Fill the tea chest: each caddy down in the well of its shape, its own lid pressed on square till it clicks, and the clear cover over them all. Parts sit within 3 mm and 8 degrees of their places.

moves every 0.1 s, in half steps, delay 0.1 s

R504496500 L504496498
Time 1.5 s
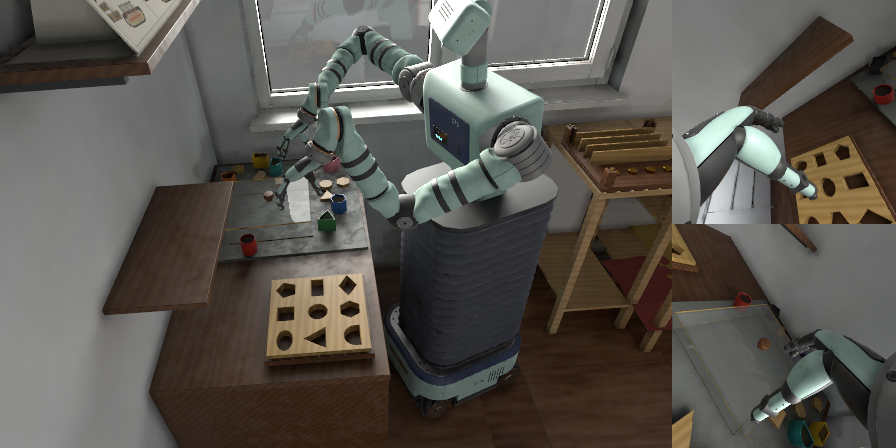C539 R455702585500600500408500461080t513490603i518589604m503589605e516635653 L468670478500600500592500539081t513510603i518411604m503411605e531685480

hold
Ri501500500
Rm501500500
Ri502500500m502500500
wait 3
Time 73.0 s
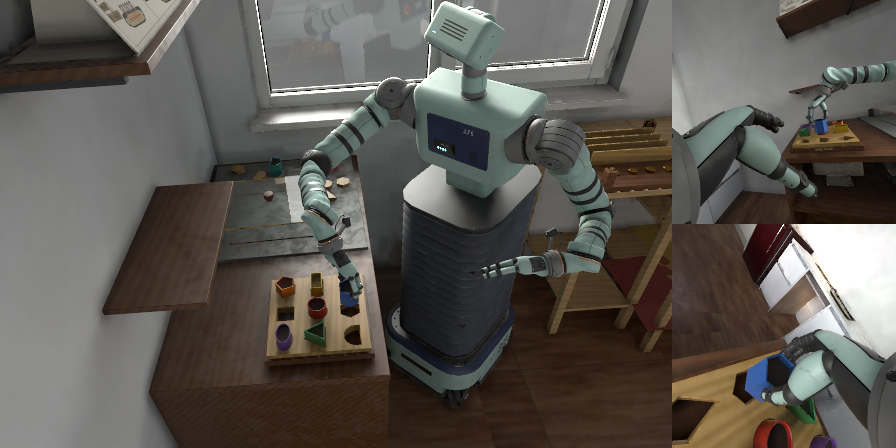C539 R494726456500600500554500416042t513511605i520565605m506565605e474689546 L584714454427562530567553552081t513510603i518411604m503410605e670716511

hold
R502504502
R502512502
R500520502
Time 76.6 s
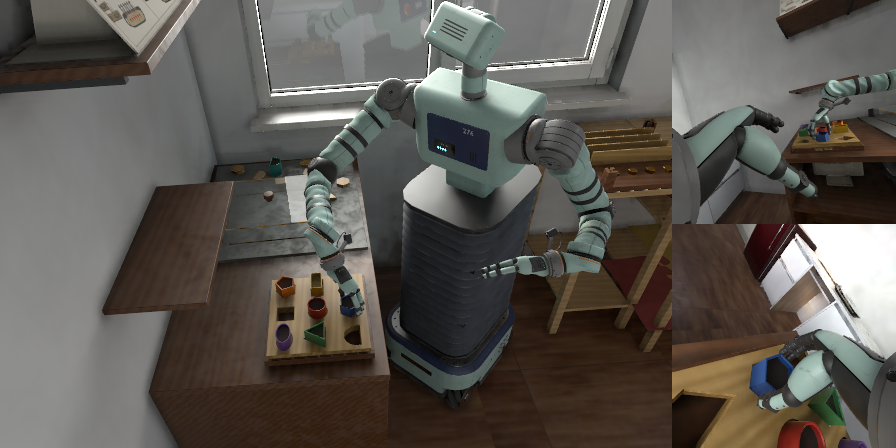C539 R494740456500600500554500416060t513503605i520575605m506576605e478695547 L584714454427562530567553552081t513510603i518411604m503410605e670716511

R494458508500504500500
R470452526500512502500
R445454547498522504500e469488554
R424466567498530506500
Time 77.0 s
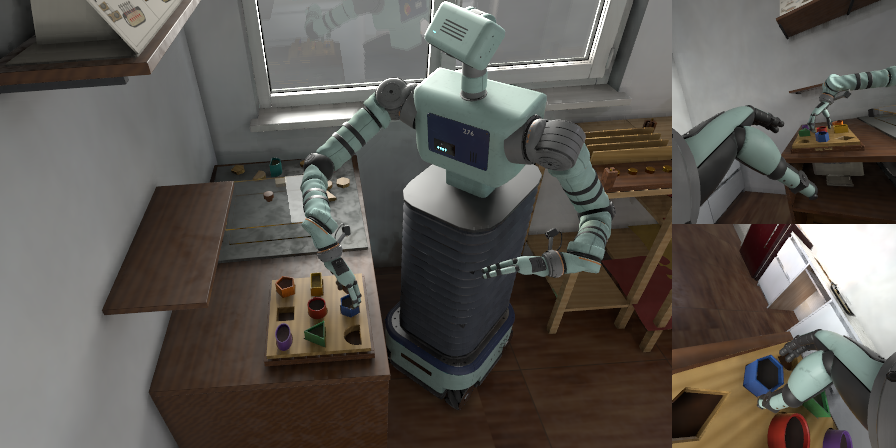C539 R491733458499600500550500413060t512503605i520575605m506576605e474692550 L584714454427561530567553552081t513510603i518411604m503410605e670716511

R409478581498536508500
R403484584497540510500
R405486584497542510500
R407488584499542510500
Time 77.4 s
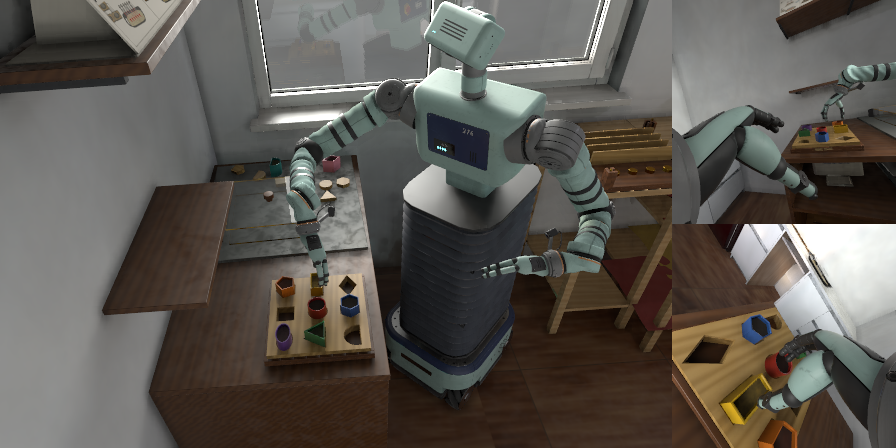C539 R472727474493600498525500403060t512503605i520575605m506576605e467689570 L584714454427562530567553552081t513510603i518411604m503410605e670716511

R405490584499540510500
R405492586501540512500e500482572
R407494586503542512500
R407496584503542510500
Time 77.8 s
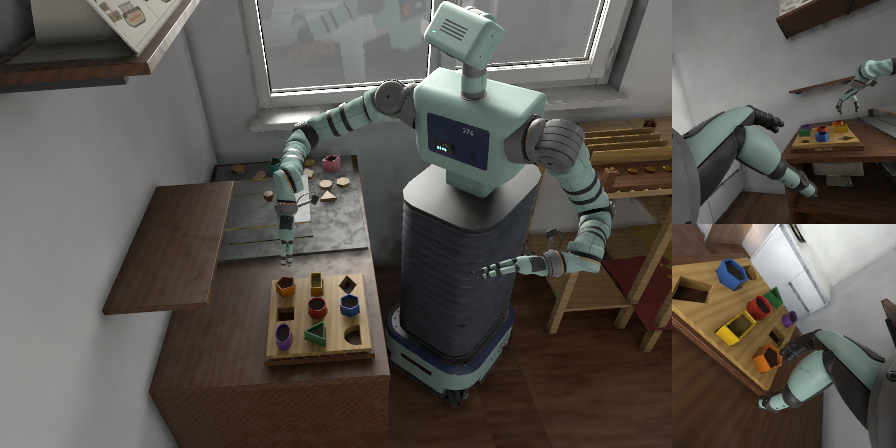C539 R450726493485599501493500400060t512503605i520575605m506576605e465685589 L584714454427562530567553552081t513510603i518411604m503410605e670716511

R405496582503542510500
R403496582503542510500
R401498582505540510500
R401500580507540510500
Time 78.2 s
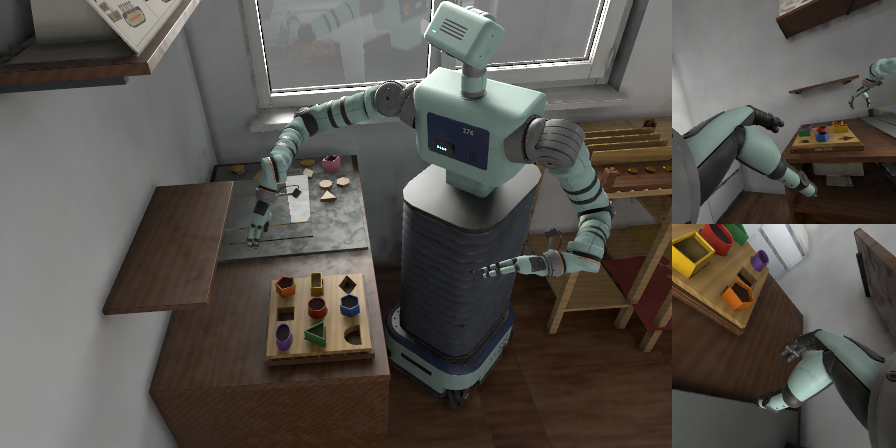C539 R428725512479597508462500408060t512503605i520575605m506576605e465680600 L584714454427562530567553552081t513510603i518411604m503410605e670716511

R399502576507538510500
R397504572505536510500
R396506566505534508500
R405510548506526506500
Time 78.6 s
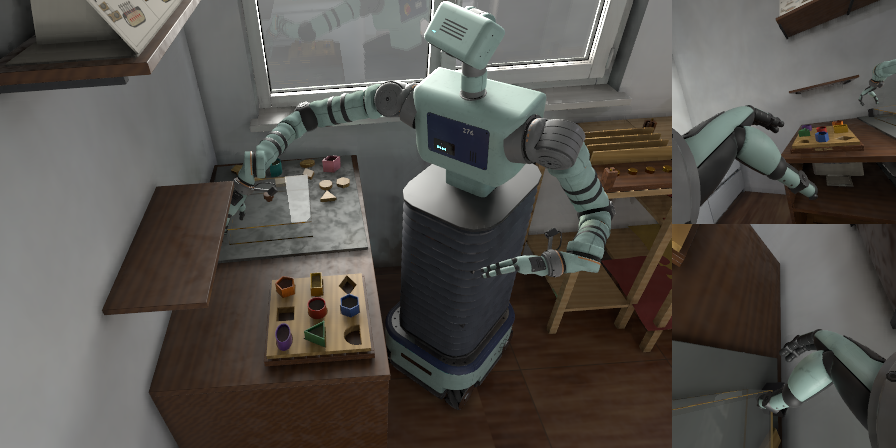C539 R404726529477595519437500423060t512503605i520575605m506576605e465677602 L584714454427562530567553552081t513510603i518411604m503410605e670716511

R420516533506518504500
R447524517
R476528505502504504500
R494516500
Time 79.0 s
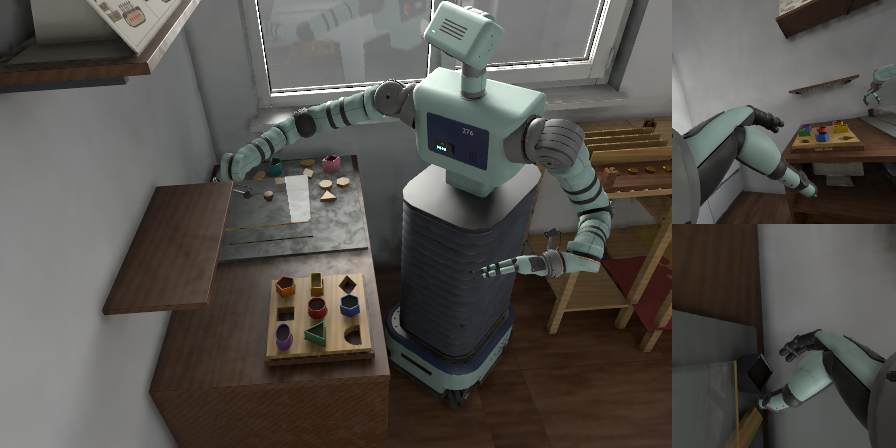C539 R386730537478594525426501433060t512503605i520575605m506576605e464679594 L584714454427562530567553552081t513510603i518411604m503410605e670716511

hold
R502498498500498500500
hold
hold
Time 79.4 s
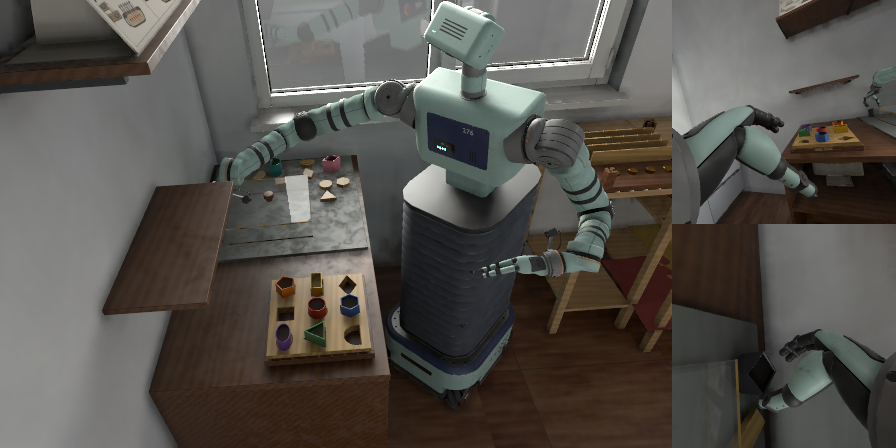C539 R385733537477594526426500433060t512503605i520575605m506576605e464681593 L584714454427562530567553552081t513510603i518411604m503410605e670716511

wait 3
R504496500
hold
hold
R502502498
